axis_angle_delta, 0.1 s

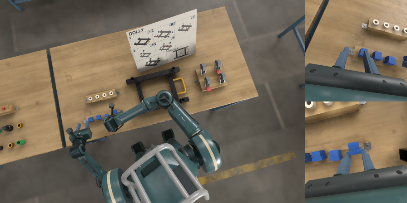R 414 143 896, 34 -4 -94, -11 -99 0, 28. L 432 338 928, 70 -10 -71, -14 -99 1, 39. Base. Camera 221 -30 1990, 16 -7 -98, -40 -92 0

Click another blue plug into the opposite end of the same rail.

right position: 1.4 -3.9 2.8; rotation: 0.00 0.00 1.00 6.5; gripper: 0.0
left position: -0.4 -1.8 -0.6; rotation: 0.92 0.38 -0.03 0.1
base: 0.0 0.0 0.0
